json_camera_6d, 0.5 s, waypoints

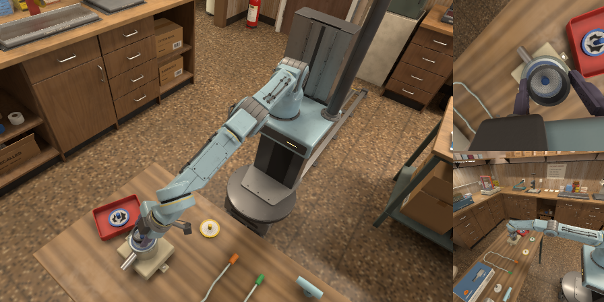R -229 251 810, -54 71 46, -40 -69 60, 59. Base. Camera 1706, 9 -68 -72
{"arm": {"position": [-0.229, 0.251, 0.810], "rotation": [-0.742, -0.139, -0.656, -0.401, -0.692, 0.600], "gripper": 0.059}, "base": [0.000, 0.000, 0.000]}

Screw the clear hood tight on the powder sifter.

{"arm": {"position": [-0.222, 0.253, 0.810], "rotation": [-0.652, -0.024, -0.758, -0.582, -0.624, 0.521], "gripper": 0.064}, "base": [0.000, 0.000, 0.000]}
